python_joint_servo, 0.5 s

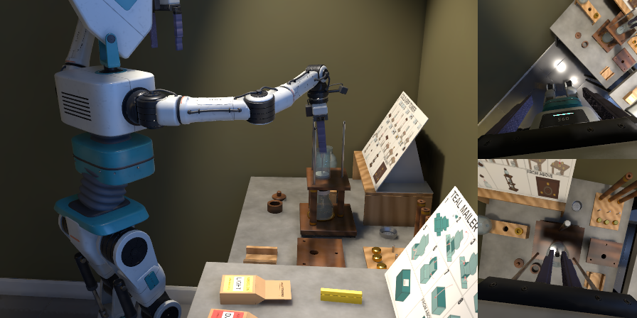R joints 91 55 -80 63 80 -96 -122, 558 -488 1006, 7 -8 -99, -78 -62 0, 19. L joints 156 5 -104 67 -26 110 -114, 303 3 1351, 0 0 -100, 0 -100 0, 128. Torso joints 383. Base. Camera -773 -1398 1555, 67 66 -34, 69 -72 -3
right.servo_j([1.587, 0.962, -1.399, 1.094, 1.404, -1.681, -2.124])
right.gripper.move(0.019)
left.servo_j([2.726, 0.095, -1.809, 1.174, -0.456, 1.919, -1.997])
left.gripper.move(0.128)
torso.move(0.383)
base.move(0.000, 0.000, 0.000)

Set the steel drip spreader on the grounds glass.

right.servo_j([1.617, 1.056, -1.347, 1.415, 1.449, -1.799, -1.905])
